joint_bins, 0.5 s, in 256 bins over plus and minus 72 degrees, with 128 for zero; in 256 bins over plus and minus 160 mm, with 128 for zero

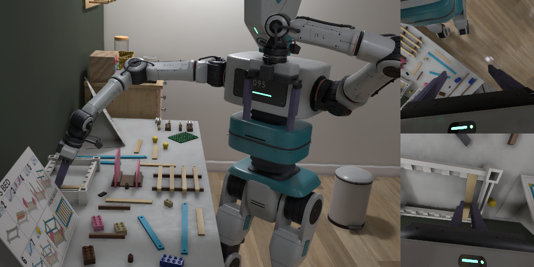R joints 88 57 -118 67 -99 51 -113, 563 -540 56, 24 -24 -94, 74 68 2, 21. L joints 134 40 -98 111 129 -97 71, 340 151 418, 0 0 -100, 0 100 0, 128. Torso joints 388. Base. Camera 1367 714 772, -75 -58 -33, -63 78 6

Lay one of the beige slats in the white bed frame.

128 128 128 128 128 128 128 61 128 128 128 128 128 128 128 255 128 128 128 128
